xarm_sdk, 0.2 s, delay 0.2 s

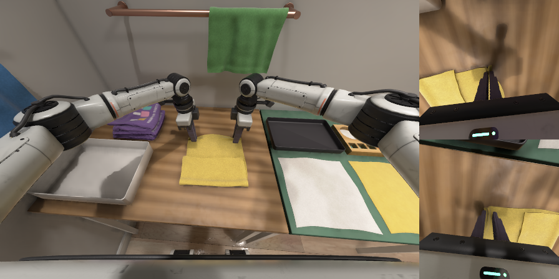R 564 -118 795, 1 5 -100, -100 7 -1, 19. L 565 72 796, -1 -11 -99, 100 -8 0, 4. Base. Head 0 50. Camera 146 0 1283, 64 0 -76, 0 -100 0
right.set_servo_cartesian([564.0, -118.2, 795.5, -179.7, 2.9, -94.2])
right.set_gripper_position(126)
left.set_servo_cartesian([564.7, 72.2, 796.0, 179.8, 6.2, 85.7])
left.set_gripper_position(29)
base.move(0.0, 0.0, 0.0)
head.move(0.1, 50.0)

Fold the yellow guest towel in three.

right.set_servo_cartesian([559.3, -118.0, 790.5, -180.3, 2.9, -94.2])
right.set_gripper_position(70)
left.set_servo_cartesian([563.5, 73.1, 791.9, 180.2, 6.1, 85.7])
left.set_gripper_position(41)
base.move(0.0, 0.1, 0.0)
